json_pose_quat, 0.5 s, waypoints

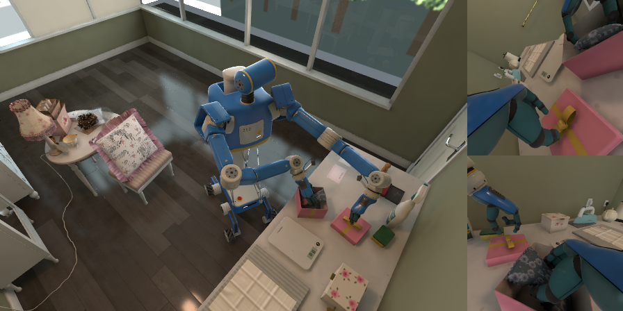R 595 127 937, 26 50 -82, 89 -46 0, 36, tips 15 20 125, 21 71 125, 4 72 126. L 769 234 949, 20 6 -98, -28 96 0, 22, tips 15 -21 125, 15 -72 125, 6 -44 75. Base. Camera 1032 -515 2028, -60 27 -75, 41 91 0
{"right": {"position": [0.595, 0.127, 0.937], "rotation": [0.152, -0.816, -0.496, -0.255], "gripper": 0.036, "thumb": [0.015, 0.020, 0.125], "index": [0.021, 0.071, 0.125], "middle": [0.004, 0.072, 0.126]}, "left": {"position": [0.769, 0.234, 0.949], "rotation": [0.102, -0.141, 0.985, 0.016], "gripper": 0.022, "thumb": [0.015, -0.021, 0.125], "index": [0.015, -0.072, 0.125], "middle": [0.006, -0.044, 0.075]}, "base": [0.000, 0.000, 0.000]}

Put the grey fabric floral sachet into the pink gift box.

{"right": {"position": [0.596, 0.127, 0.906], "rotation": [0.116, -0.832, -0.506, -0.195], "gripper": 0.019, "thumb": [0.016, 0.031, 0.123], "index": [0.021, 0.064, 0.124], "middle": [0.004, 0.067, 0.124]}, "left": {"position": [0.769, 0.234, 0.947], "rotation": [0.104, -0.141, 0.984, 0.016], "gripper": 0.023, "thumb": [0.015, -0.021, 0.124], "middle": [0.006, -0.043, 0.075]}, "base": [0.001, 0.000, 0.000]}
